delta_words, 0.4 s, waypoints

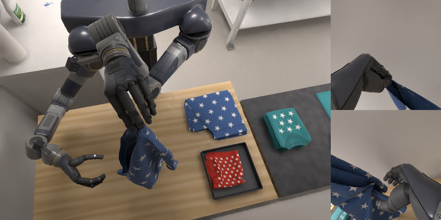R -221 715 90, 95 21 22, 23 0 -97, 52, tips 15 13 124, 21 80 126, 4 80 125, -13 81 122, -28 83 109. L -56 371 129, 40 54 -74, -5 82 57, 0, tips 15 -42 124, 22 -51 126, 4 -47 125, -13 -47 122, -28 -49 110. Base. Camera 1852, 1 92 40, 100 -1 0

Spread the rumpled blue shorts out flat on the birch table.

R right 0 open 1t500500500i500500500m500500500r500499500l500500500 L up 1 tipaway 0 open 1t506460475i497525487m501512493r500499500l501499500 B500500500
